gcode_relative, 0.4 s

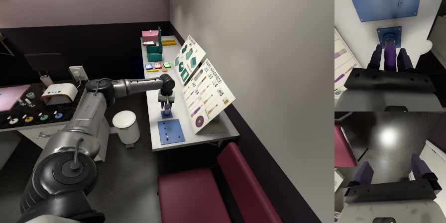R 443 -438 21, 0 0 -100, 0 -100 0, 94. L 451 628 81, -1 0 -100, -85 52 0, 39. Base. Head 65 46. Camera 194 73 662, 30 63 -72, 91 -43 0

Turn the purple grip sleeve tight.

T2 G91 G1 X0.1 Y-0.1 Z0.1 A0.2 B0.1 C47.5 S39.1
